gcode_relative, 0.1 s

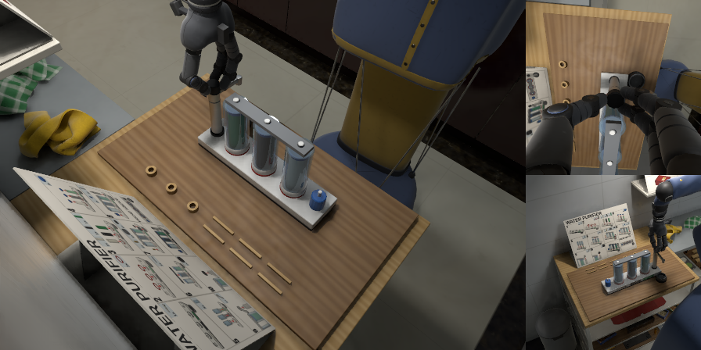R 616 -219 197, 0 0 -100, -100 7 0, 17, tips 0 -21 175, 15 20 177, -15 19 177. Camera 1069 230 760, -48 -32 -82, -60 80 4

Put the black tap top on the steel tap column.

G91 G1 X0.2 Y-0.1 Z2.6 A0.0 B0.0 C0.0 S2.7
